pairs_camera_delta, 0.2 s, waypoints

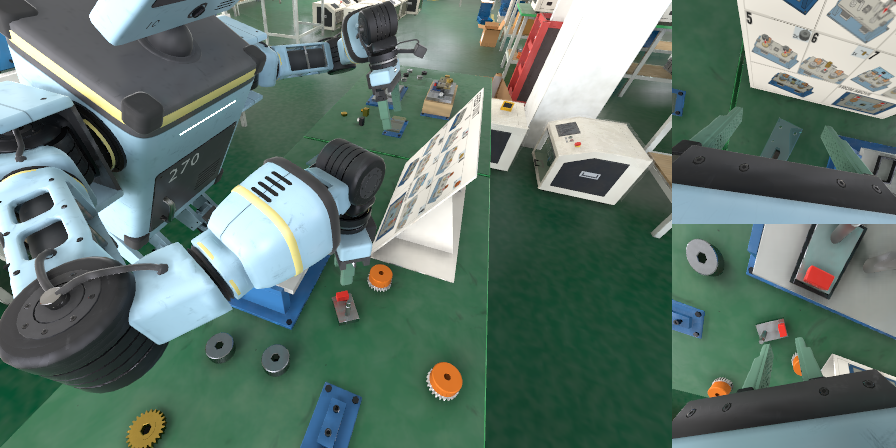R 13 81 539, -2 72 70, -24 -68 69, 32. L 148 -287 790, 27 77 58, -35 64 -68, 110. Base. Camera 533, 2 -72 -69

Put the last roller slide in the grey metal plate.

R: position x=+1 y=+4 z=+3 rotation rx=-0.1 ry=+0.0 rz=-0.7 | L: position x=+0 y=+0 z=+0 | base forward=+0 left=+0 turn_left=+0.0
